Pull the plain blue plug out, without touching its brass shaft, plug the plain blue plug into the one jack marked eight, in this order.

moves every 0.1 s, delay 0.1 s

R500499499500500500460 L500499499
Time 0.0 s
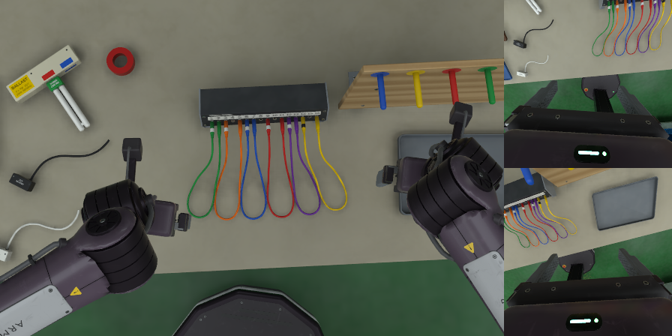C584 R566740267500600500599500487110e591661196 L460741254500600500599500487110e404660204

R496504501502500502460
R490512504505501506460
R484520507509502510500
R477526510513504513500e534532497
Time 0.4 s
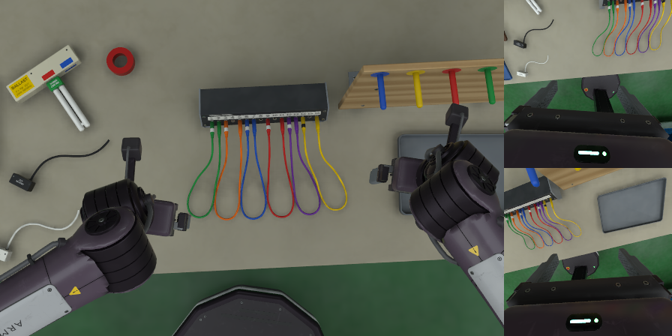C584 R562744269494600505599506487107e594663195 L460741254500600500599500487110e404660204

R473529511515506516460e536539496
R472529511516507517460
R471528511516507517460
R470526510516508518460
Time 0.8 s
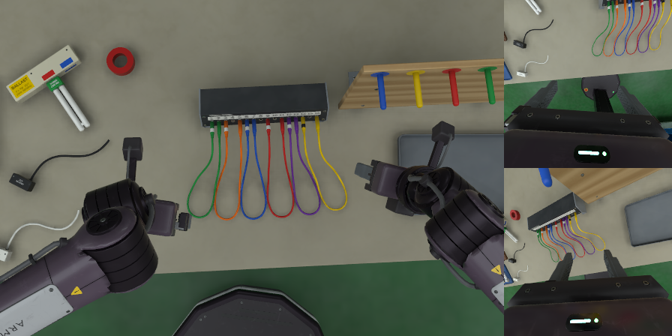C584 R551757274473592528593532482050e609678193 L461740254500600500599500487110e404660204

R470525510516510517473
R471524509515510516500
R472523507515511516500
R474522506514512516500e507537500
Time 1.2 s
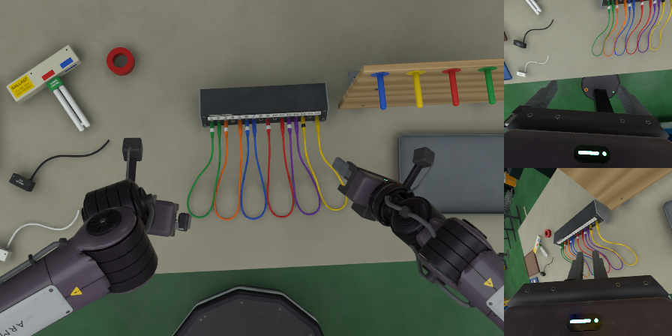C584 R538768279458575552579558480015e617693191 L460740254500600500599500487110e404660204

R476521505512514515500e501537506
R476519504510515514500e497538508
R476518503509516514500e492540511
R477519503508517513500e486540515
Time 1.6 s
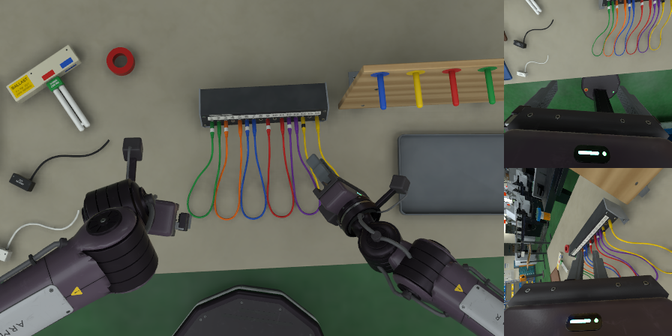C584 R527777281457555572559577476015e618709192 L461740254500600500599500487110e404660204

R477519502507518513500e482543515
R477518501505518513500e478550512
R478518501504519513500e472554510
R479519500504520513500e465551512 L500500498
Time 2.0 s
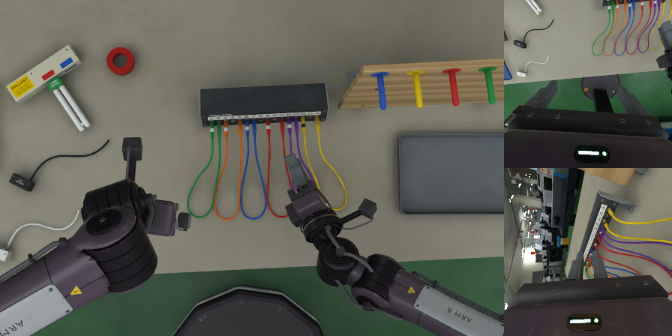C584 R518786283469541586535589470015e611727198 L460741254500600500599500487110e404660204

R480517499503520512500
R482515497501518511500
R485512497501515509500
R490508497501511506500
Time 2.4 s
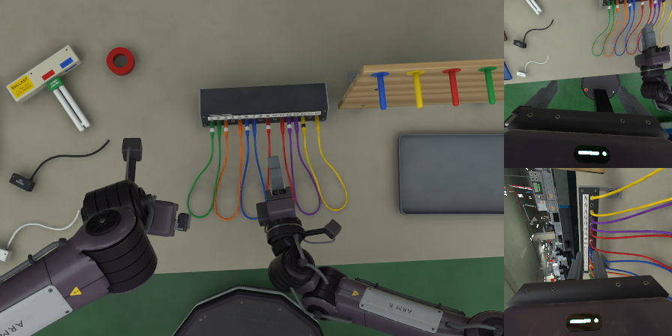C584 R510793283488535593509593465015e596745203 L460741254500600500599500487110e404660204

R494504497501506503500
hold
R500500499500501500500
hold
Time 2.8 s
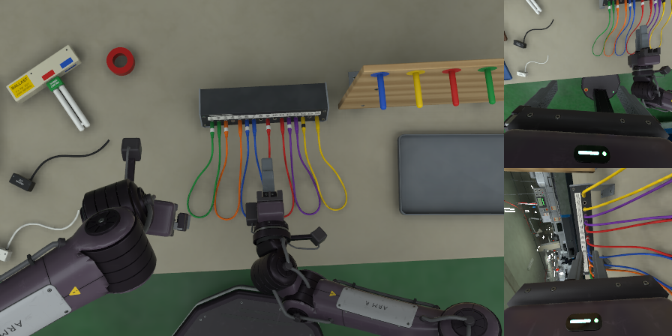C584 R507795282494534594502594466015e587749206 L460741254500600500599500487110e404660204

hold
R498500501
R495502505
R495504512
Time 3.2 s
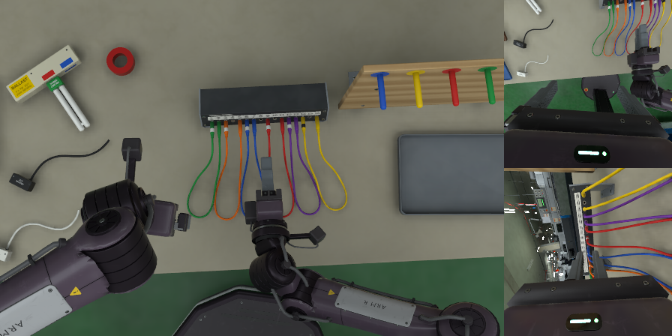C584 R506796284495535594502594466015e586750206 L460741254500600500599500487110e404660204

R497505519
R499508523e492513494
R500509523e490514493
R499507521e488513494
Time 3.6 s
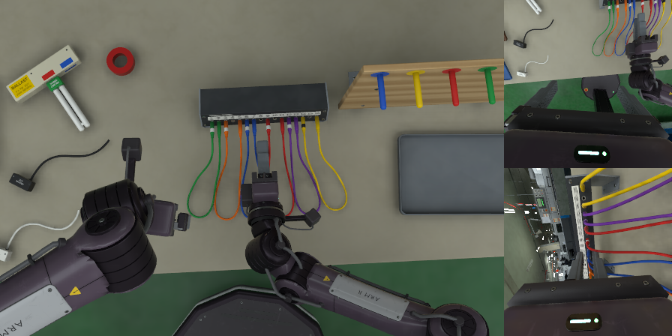C584 R505799292495534594502594466015e583753205 L460741254500600500599500487110e404660204

R498506519e487511496
R496505515
R494503511
R493501506e488507499
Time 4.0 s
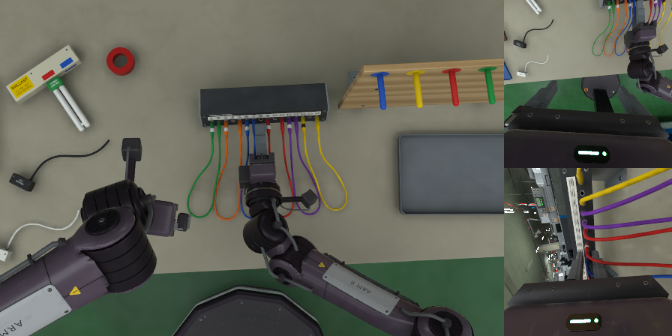C584 R504802301495534594502594466015e578757203 L460741254500600500599500487110e404660204

R494501502e490508497
R496500500e493505498
hold
hold
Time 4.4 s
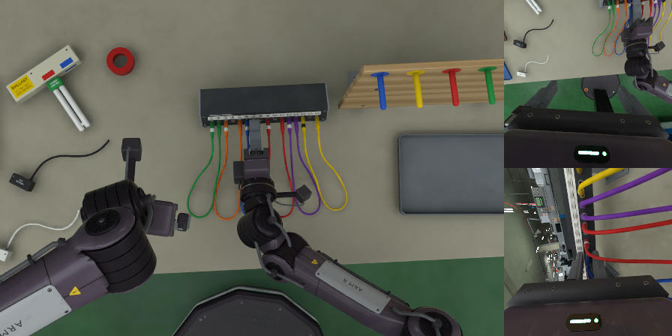C584 R501802302495535594502594466015e574760203 L460741254500600500599500487110e404660204

R500499499500500500485
hold
hold
hold
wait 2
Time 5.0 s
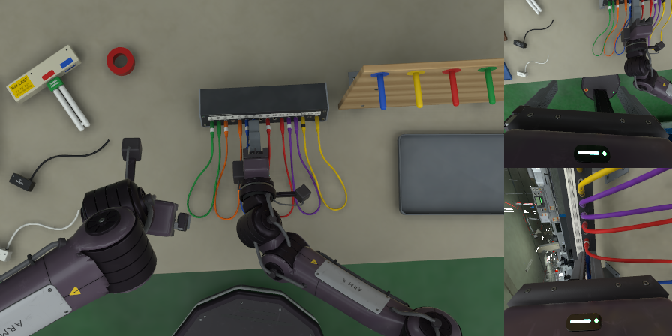C584 R501802302495535594502594465007e574760203 L460741254500600500599500487110e404660204

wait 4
R501498498
R502498497
hold
hold
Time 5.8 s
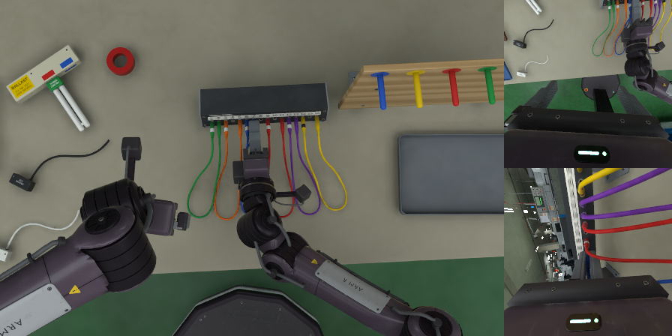C584 R501802302495535594502594465006e574760203 L460741254500600499599500487110e404660204

hold
R502497494
R502496491
R502494487
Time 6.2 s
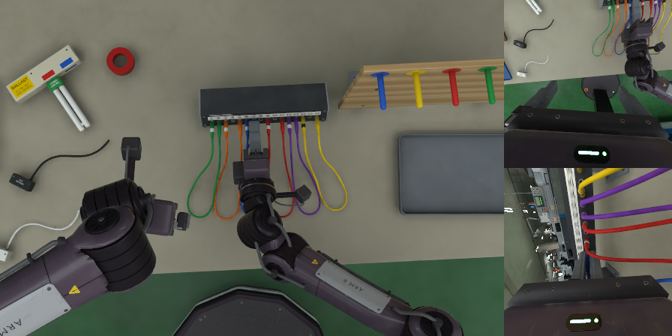C584 R501802302494535594502594465006e575760202 L460741254500600499599500487110e404660204

R502493484
R502494485
R503496490
R504498494
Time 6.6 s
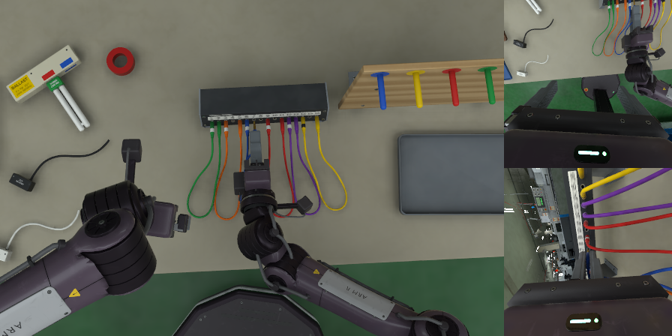C584 R502800296495535594502594465006e577760201 L460740253500600500599500487110e404660204

R506499498
R508499499
R508499499
R505499500
